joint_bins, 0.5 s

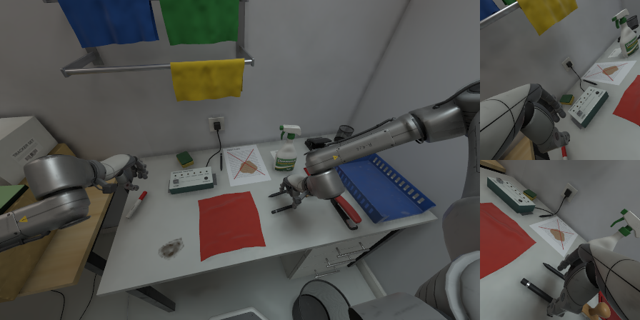R joints 85 73 -116 123 -154 43 -84, 505 -294 813, 0 -1 -100, 99 15 0, 46, tips 12 11 137, 22 95 139, 5 51 113, -10 53 117. L joints 37 73 -50 136 33 -60 60, 572 238 963, 17 -6 -98, -93 33 -18, 26, tips 15 -29 134, 25 -72 135, 7 -72 135, -11 -72 131. Torso joints 708. Base. Head -11 43. Camera 136 -16 1412, 72 -15 -68, -20 -98 0

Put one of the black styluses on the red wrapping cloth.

128 128 128 128 128 128 128 180 127 120 126 126 133 126 129 128 114 129 127 108 128 128 128 128 128 128 128 65 128 128 128 128 128 128 128 128 128 128 128 128 128 128 128 128 128 128
